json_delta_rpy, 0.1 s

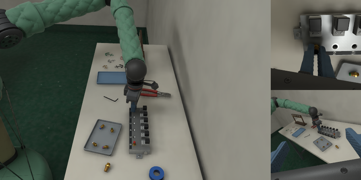R 648 -92 1227, -5 98 -19, 100 3 -9, 110. L 573 538 848, 0 0 -100, 51 -86 0, 9. Camera 1085 -32 1563, -52 58 -62, 72 69 5

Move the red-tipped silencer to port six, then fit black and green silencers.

{"right": {"position": {"x": 0.0, "y": 0.1, "z": 0.0}}, "left": {"position": {"x": -0.4, "y": 0.3, "z": -1.1}, "rotation": {"roll": -0.1, "pitch": 0.0, "yaw": -11.6}, "grip": 0.00}}
